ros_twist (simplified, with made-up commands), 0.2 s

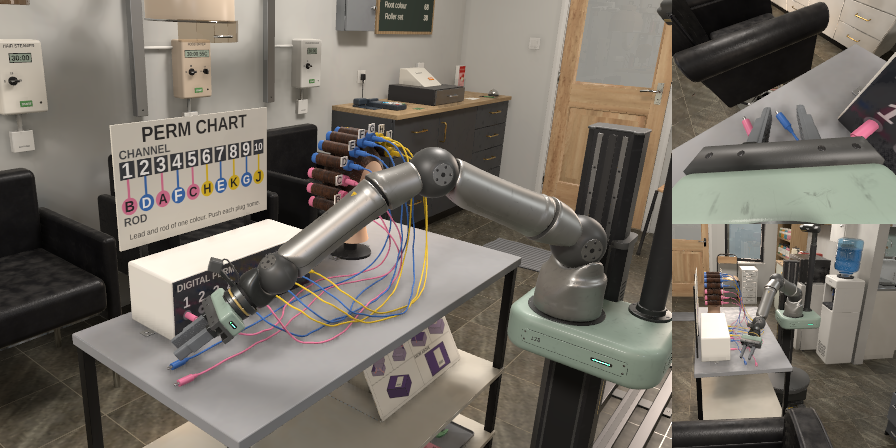R 741 -467 841, 70 -42 -57, -51 -86 0, 36. Base. Camera 1343 374 1429, -74 -59 -32, -64 77 4

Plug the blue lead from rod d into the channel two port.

twist: {linear: {x: 0.004, y: -0.001, z: -0.065}, angular: {x: 0.00, y: 0.00, z: 0.00}}
gripper: {position: 0.036}
cmd_vel: {linear: {x: 0.000, y: 0.000}, angular: {z: 0.00}}
